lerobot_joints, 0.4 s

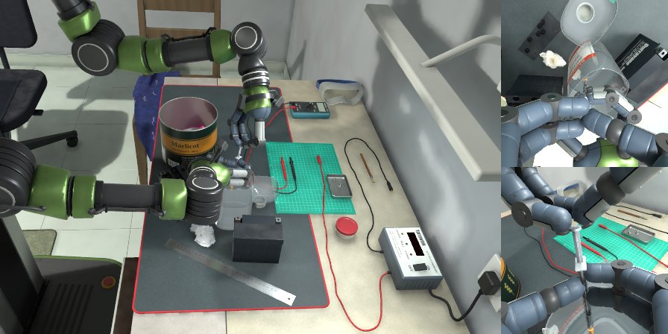R joints -10 9 72 73 -82 9, 575 59 165, 56 73 -40, 79 -61 0, 0, tips 0 -9 128, 12 8 130, -12 8 130. L joints -4 19 87 44 -85 136, 583 69 214, -16 -23 -96, 54 -84 11, 0, tips 0 7 130, 12 -5 130, -12 -7 132. Torso joints 724. Base. Camera 555 -709 862, 5 74 -67, 100 0 7
{"right_j1.pos": -10.5, "right_j2.pos": 8.9, "right_j3.pos": 72.2, "right_j4.pos": 72.5, "right_j5.pos": -82.0, "right_j6.pos": 8.6, "right_grip.pos": 0, "right_thumb_x.pos": 0.0, "right_thumb_y.pos": -8.9, "right_thumb_z.pos": 127.6, "right_index_x.pos": 11.5, "right_index_y.pos": 7.9, "right_index_z.pos": 130.1, "right_middle_x.pos": -11.5, "right_middle_y.pos": 8.0, "right_middle_z.pos": 130.1, "left_j1.pos": -4.4, "left_j2.pos": 18.6, "left_j3.pos": 86.6, "left_j4.pos": 44.4, "left_j5.pos": -84.5, "left_j6.pos": 135.8, "left_grip.pos": 0, "left_thumb_x.pos": 0.0, "left_thumb_y.pos": 6.8, "left_thumb_z.pos": 129.5, "left_index_x.pos": 11.5, "left_index_y.pos": -4.7, "left_index_z.pos": 129.6, "left_middle_x.pos": -11.5, "left_middle_y.pos": -6.9, "left_middle_z.pos": 132.1, "t1.pos": 724.0, "forward.pos": 0.0, "left.pos": 0.0, "turn_left.pos": 0.0}

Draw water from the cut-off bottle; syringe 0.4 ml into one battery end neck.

{"right_j1.pos": -10.4, "right_j2.pos": 8.9, "right_j3.pos": 71.8, "right_j4.pos": 72.5, "right_j5.pos": -81.9, "right_j6.pos": 8.4, "right_grip.pos": 0, "right_thumb_x.pos": 0.0, "right_thumb_y.pos": 0.5, "right_thumb_z.pos": 122.1, "right_index_x.pos": 11.5, "right_index_y.pos": -1.6, "right_index_z.pos": 124.8, "right_middle_x.pos": -11.5, "right_middle_y.pos": -1.7, "right_middle_z.pos": 124.2, "left_j1.pos": -3.7, "left_j2.pos": 19.9, "left_j3.pos": 88.9, "left_j4.pos": 44.5, "left_j5.pos": -87.6, "left_j6.pos": 137.9, "left_grip.pos": 0, "left_thumb_x.pos": 0.0, "left_thumb_y.pos": 4.2, "left_thumb_z.pos": 127.4, "left_index_x.pos": 11.5, "left_index_y.pos": -4.2, "left_index_z.pos": 129.3, "left_middle_x.pos": -11.5, "left_middle_y.pos": -4.0, "left_middle_z.pos": 129.6, "t1.pos": 724.0, "forward.pos": 0.1, "left.pos": 0.0, "turn_left.pos": 0.0}
